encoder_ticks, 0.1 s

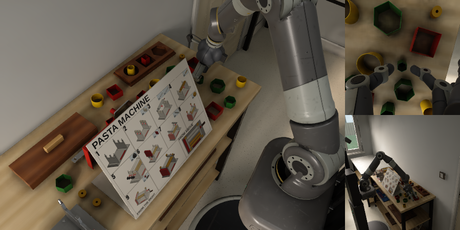R joints 20 32 -22 111 17 39 23, 503 -326 53, 16 -4 -99, -6 -100 4, 36, tips 0 -31 175, 30 121 160, 0 28 177, -30 122 159. Torso joints 753. Base. Camera 199 518 915, 27 -55 -79, -86 -50 5
2276,2408,1798,3307,2246,2495,2306,36,0,-31,175,30,121,160,0,28,177,-30,122,159,753,0,0,2048

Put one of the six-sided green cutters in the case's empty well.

2282,2420,1806,3308,2259,2479,2302,35,0,-31,175,30,118,162,0,28,177,-30,118,163,753,0,0,2048
